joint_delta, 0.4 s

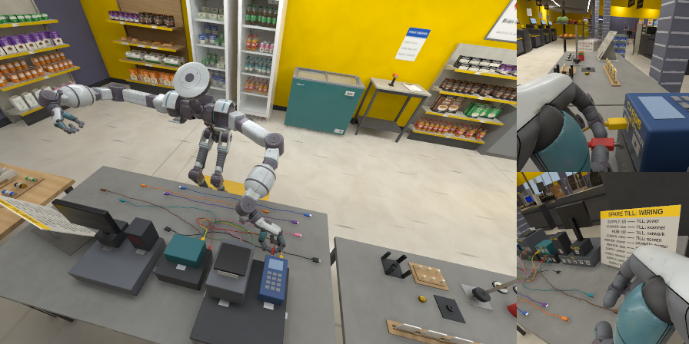R joints 113 97 -66 91 145 -77 -3, 563 -557 307, -21 73 -65, 96 27 0, 10, tips 24 36 133, 26 80 135, 9 54 92. L joints 132 59 -110 73 33 -75 139, 922 717 112, 57 30 -77, 18 -95 -24, 0, tips 23 -43 133, 30 -70 136, 9 -56 77. Torso joints 293. Base. Camera 1386 665 1013, -74 -10 -67, -21 97 9

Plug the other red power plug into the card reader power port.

R500500500500500500500499t500500500i500501500m500500500 L493465510456521474498499t502489495i500512493m500501501 B500500500
